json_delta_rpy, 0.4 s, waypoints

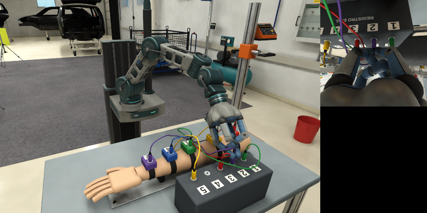R 809 92 171, 70 -8 -71, 58 65 49, 0, tips 0 -13 160, 16 0 161, 0 -13 131, 24 0 98. Base. Camera 1150 -339 552, -81 40 -42, 44 90 1

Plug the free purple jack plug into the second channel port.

{"arm": {"position": {"x": -0.3, "y": 1.0, "z": 2.0}, "rotation": {"roll": 0.0, "pitch": -0.2, "yaw": 0.1}, "thumb": {"thumb_x": 0.0, "thumb_y": 5.7, "thumb_z": -3.5}, "index": {"index_x": -8.8, "index_y": 0.0, "index_z": -3.9}, "middle": {"middle_x": 0.0, "middle_y": -5.4, "middle_z": -4.5}, "ring": {"ring_x": -0.1, "ring_y": 0.0, "ring_z": 1.2}}}
